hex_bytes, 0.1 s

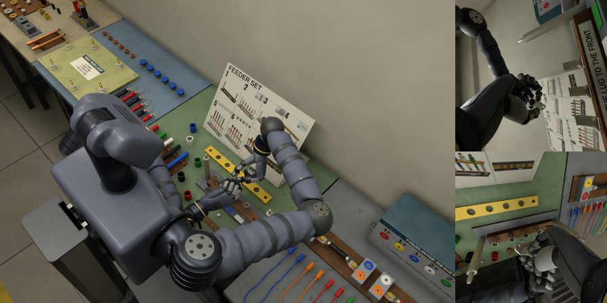R 32 1067 698, -83 53 -15, 55 78 -30, 2, tips 16 36 124, 16 61 125, 7 45 63, -10 43 56, -22 42 51. L 19 1072 684, 35 7 94, -86 42 29, 14, tips 15 -27 124, 15 -67 126, 6 -44 74, -10 -40 66, -21 -39 60. Base. Camera 2027, 0 80 60, 100 0 0

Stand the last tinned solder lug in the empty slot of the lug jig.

800800800800800800FFF800800800800800800800800800800800800800800800800800800800800800EB87FF7DF800801824801800800800800800800800800800800800800
